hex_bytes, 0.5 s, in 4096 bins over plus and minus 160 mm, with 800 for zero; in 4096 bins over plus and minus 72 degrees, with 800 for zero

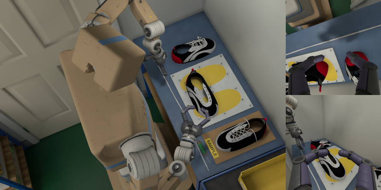R 68 1451 593, 32 7 95, 95 0 -32, 23, tips 0 -20 130, 0 20 131. L -81 1578 869, 19 98 -2, -12 5 99, 58, tips 0 44 145, 0 -31 132. Base. Camera 1660, -11 90 41, 99 12 0

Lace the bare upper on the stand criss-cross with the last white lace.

800800800800800800CFC800800800800800800A65BAD84E710A00D52C41800747775800882804800800800
